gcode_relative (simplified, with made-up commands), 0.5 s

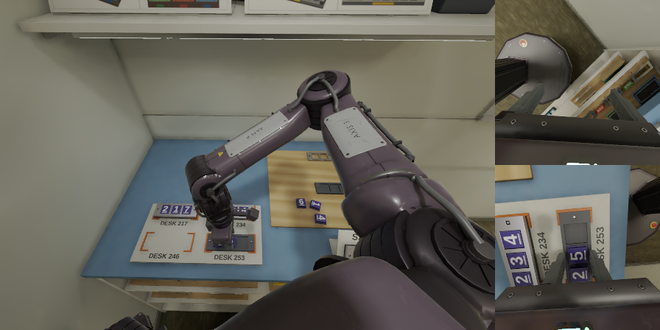R 364 -150 47, -9 -9 -99, -81 58 2, 40. L 241 121 30, 7 10 -99, 99 7 7, 110. Base. Head -34 46. Camera 120 -46 643, 57 -39 -72, -57 -82 0

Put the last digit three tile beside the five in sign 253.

T1 G91 G1 X-15.1 Y-66.9 Z15.9 A3.9 B-3.6 C8.8 S43.9
